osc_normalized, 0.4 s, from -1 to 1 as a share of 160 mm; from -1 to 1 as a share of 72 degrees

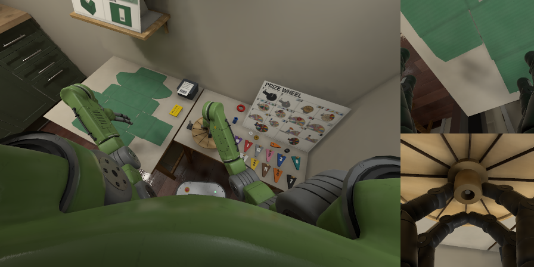R 478 -29 93, 26 -2 -96, 4 100 -1, 25, tips 19 -19 147, 18 22 146, -18 6 141, -18 -5 141. L 399 485 146, 0 0 -100, 64 -77 0, 126, tips 18 74 147, 18 -74 147, -18 -74 147, -18 74 147. Base. Camera 94 6 789, 43 3 -90, 8 -100 0

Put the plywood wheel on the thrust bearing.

[0.002, 0.000, -0.164, 0.000, 0.000, 0.000, 0.84, 0.000, 0.000, 0.000, 0.000, 0.000, 0.000, 0.000, 0.000, 0.000, 0.000, 0.000, 0.000, 0.000, 0.000, 0.000, 0.000, 0.000, 0.000, -1.00, 0.000, 0.000, 0.000, 0.000, 0.000, 0.000, 0.000, 0.000, 0.000, 0.000, 0.000, 0.000, 0.000, 0.000, 0.000]
